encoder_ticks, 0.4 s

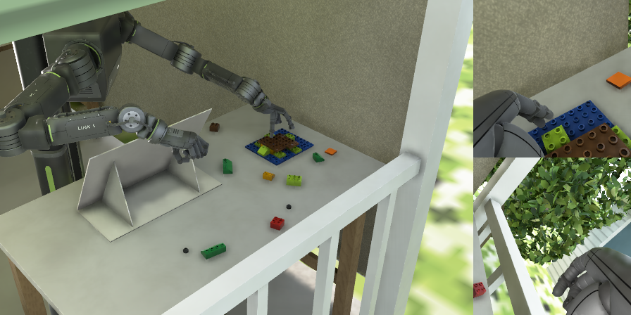R joints 104 114 -103 129 65 -39 25, 418 -441 274, 34 0 -94, 94 0 34, 15, tips 14 20 91, 14 59 91, 5 37 62, -8 34 55, -17 33 50. L joints 55 14 -66 63 16 -67 102, 676 79 61, 23 -29 -93, -75 -67 2, 81, tips 13 11 103, 20 -89 104, 5 -89 105, -8 -34 55, -18 -33 50. Torso joints 764. Base. Camera 546 -1660 1077, -1 84 -55, 100 2 0
3227,3343,878,3514,2782,1603,2333,15,14,20,91,14,59,91,5,37,62,-8,34,55,-17,33,50,2674,2203,1298,2765,2232,1290,3208,81,13,11,103,20,-89,104,5,-89,105,-8,-34,55,-18,-33,50,764,0,0,2048

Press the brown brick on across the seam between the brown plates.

3227,3343,875,3515,2778,1606,2335,15,14,20,91,14,59,91,5,37,62,-8,34,55,-17,33,50,2630,2373,1274,3037,2285,1254,3107,57,13,-3,104,20,-70,105,5,-72,105,-8,-34,55,-18,-33,50,765,0,0,2048
